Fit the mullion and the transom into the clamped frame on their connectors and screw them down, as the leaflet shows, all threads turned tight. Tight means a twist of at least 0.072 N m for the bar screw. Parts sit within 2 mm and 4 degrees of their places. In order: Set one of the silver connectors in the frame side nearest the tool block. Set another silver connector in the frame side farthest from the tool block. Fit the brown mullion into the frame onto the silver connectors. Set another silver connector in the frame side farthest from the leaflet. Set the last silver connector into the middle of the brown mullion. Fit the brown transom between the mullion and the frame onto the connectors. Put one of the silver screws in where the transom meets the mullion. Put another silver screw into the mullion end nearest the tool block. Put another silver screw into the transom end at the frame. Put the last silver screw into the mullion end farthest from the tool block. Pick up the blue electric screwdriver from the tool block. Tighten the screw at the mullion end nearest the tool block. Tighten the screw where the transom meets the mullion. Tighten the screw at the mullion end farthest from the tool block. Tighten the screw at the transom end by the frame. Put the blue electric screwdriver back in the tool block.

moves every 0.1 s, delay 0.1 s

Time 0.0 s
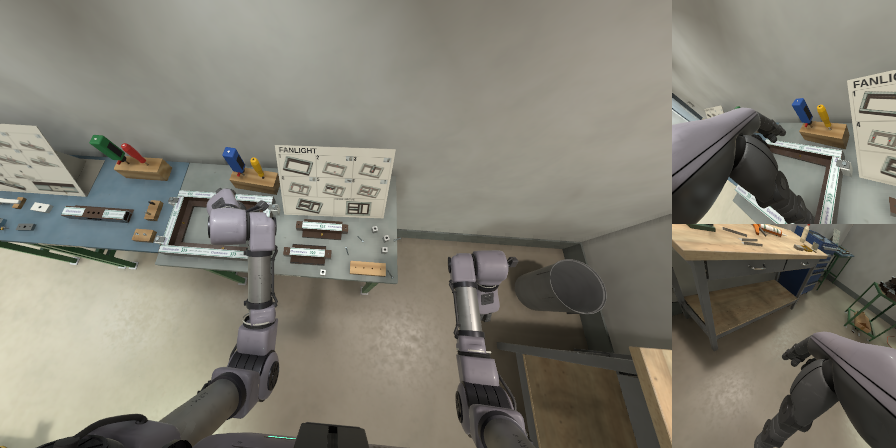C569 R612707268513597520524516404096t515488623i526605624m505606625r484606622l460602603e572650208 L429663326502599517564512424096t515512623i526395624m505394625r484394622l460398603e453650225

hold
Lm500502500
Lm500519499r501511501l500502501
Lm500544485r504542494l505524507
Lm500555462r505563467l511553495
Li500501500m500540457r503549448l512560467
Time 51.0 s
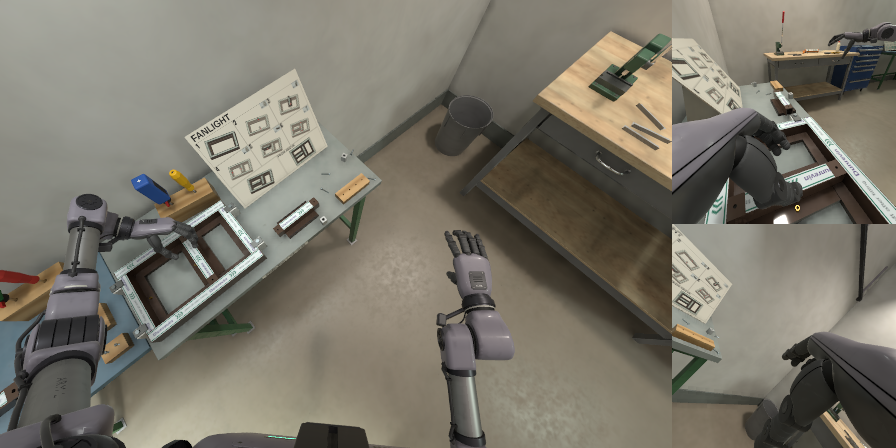C569 R576661289511579561493440580096t515488623i526605624m505606625r484606622l460602603e560642161 L383681300536583457422502438047t515485625i523422626m505424625r486423622l465422610e380620239

Lt500523498i502479498m500526461r502534457l507538472
Lt500517497i501486497m500515464r501519455l506531458
Lm500505483r500505471l502513463
Lm500502493r500499489l500501482
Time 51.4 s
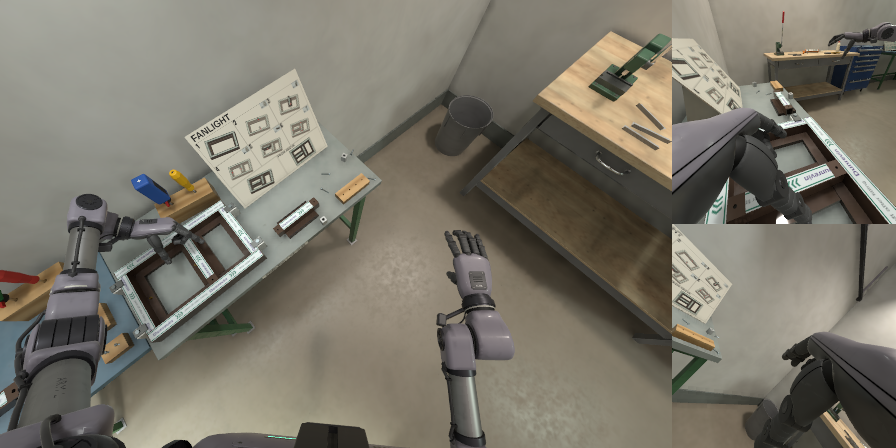C569 R576661289511579561493440580096t515488623i526605624m505606625r484606622l460602603e560642161 L383681300536583457422502438068t515510624i526397625m505456583r489460579l473461581e380620239

Lm500500496r500500496l500501494
L502500500501501500500t500499500i499506501l500500496
L515500504504506502500t500495501i499510501l500500497
L530499508509511503500t500492501i499511501
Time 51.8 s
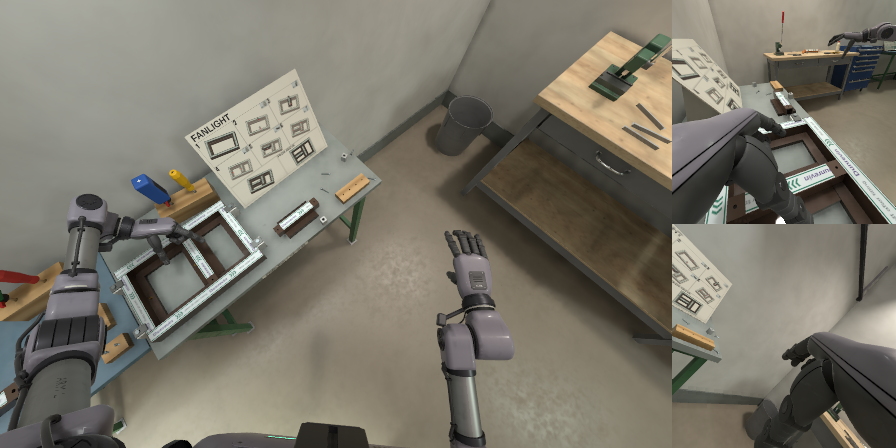C569 R576661289511579561493440580096t515488623i526605624m505606625r484606622l460602603e560642161 L383681300536583457421502438070t515512623i526397625m505457575r489460567l473463561e380620239

L544499512514515504500t500490501i499510500
L552499513516519506500t500490500i499510500
L557499514518521506500t500489500i499511500
L558499514518521505500t500489500i499511500
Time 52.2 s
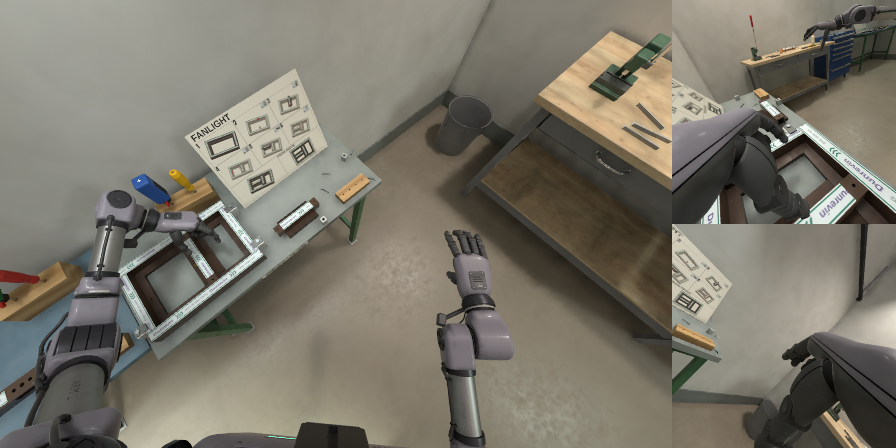C569 R576661289511579560493440580096t515488623i526605624m505606625r484606622l460602603e560642161 L400681305521592467409506458052t515501624i524412625m505457574r489460566l473463560e385627236

L558499514519521502500t500489500i499511500
L558499515519521499500t500489500i499510500
L556500515519521498500t500489500i499505500
L557500515519522498500t500491500i500504500
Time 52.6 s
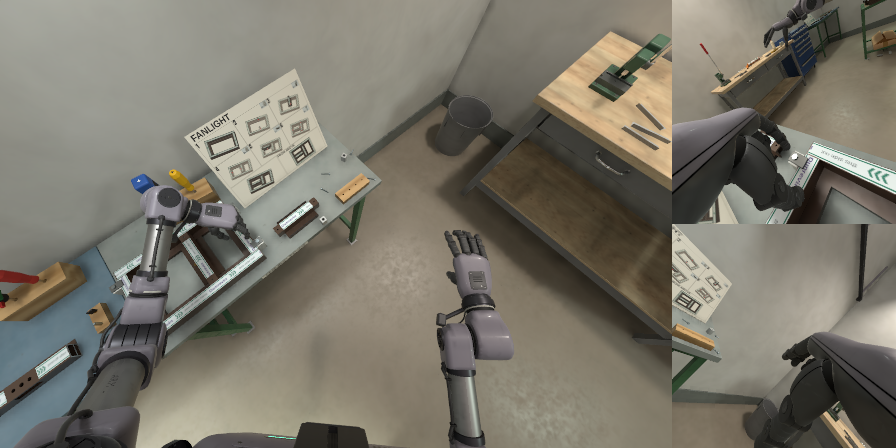C569 R576661289511579560493440580096t515488623i526605624m505606625r484606622l460602603e560642162 L425681312511599490401510491031t515487624i523426626m505457574r489460566l473463560e401637238

L556500514519522497500t500499500i499505499
L555500514518521495500t501486497i498519495m500500498r500500498l500500498
L555501515518521493500t500499500i500500501m500499500r500500499l500499500
L555501516517521491500t500498500i500499501m500500501r500500501
